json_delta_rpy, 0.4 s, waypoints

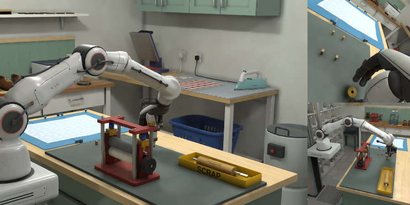R 788 133 60, 0 0 -100, 28 96 0, 42, tips 21 35 177, 34 98 178, 9 99 178, -14 57 94, -30 55 85. Base. Camera -561 -1324 660, 67 71 -21, 73 -68 1

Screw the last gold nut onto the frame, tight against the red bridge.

{"arm": {"position": {"x": 0.6, "y": 1.5, "z": -3.8}, "grip": 0.30, "thumb": {"thumb_x": 0.1, "thumb_y": 0.3, "thumb_z": 0.1}, "index": {"index_x": 0.2, "index_y": -0.2, "index_z": -0.4}, "middle": {"middle_x": 0.0, "middle_y": -1.0, "middle_z": 0.0}, "ring": {"ring_x": -0.1, "ring_y": 0.1, "ring_z": -0.4}, "little": {"little_x": 0.6, "little_y": 0.3, "little_z": -0.6}}, "base": {"forward": 0.1, "left": 0.1, "turn_left": 0.0}}
